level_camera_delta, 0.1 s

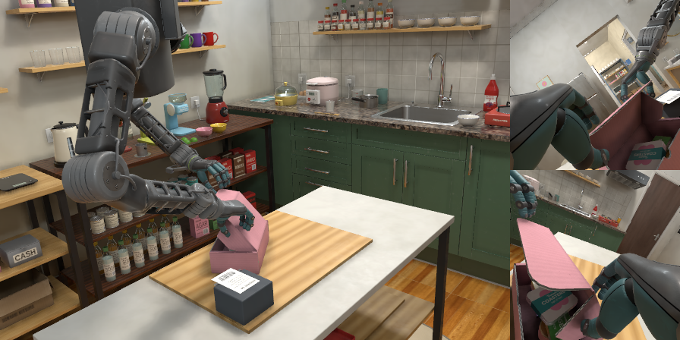R -101 608 1280, 8 94 34, 81 -26 53, 41, tips 15 19 124, 22 74 126, 4 75 126, -12 75 122. L -165 557 1495, 47 75 -47, -53 66 52, 41, tips 15 -19 124, 21 -74 125, 4 -75 125, -13 -75 122. Base. Camera 768, -2 32 95, 100 7 0

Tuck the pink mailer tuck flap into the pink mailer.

R500498498483491509499t500501500i500499500r500500500 L483515460497500495500t500500500i500500500r500500500 B500500500
